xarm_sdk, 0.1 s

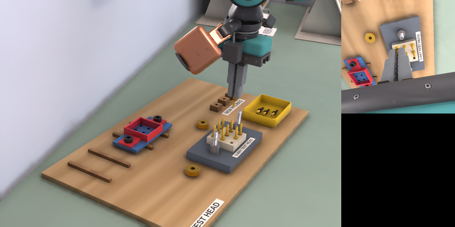R 589 276 128, 0 -1 -100, -100 -1 0, 3. Camera 200 1178 575, 46 -76 -46, -84 -53 5
arm.set_servo_cartesian([588.9, 276.3, 128.0, -179.9, -0.4, -89.6])
arm.set_gripper_position(26)

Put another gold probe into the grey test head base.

arm.set_servo_cartesian([562.3, 329.7, 125.6, -180.1, 0.0, -89.1])
arm.set_gripper_position(3)
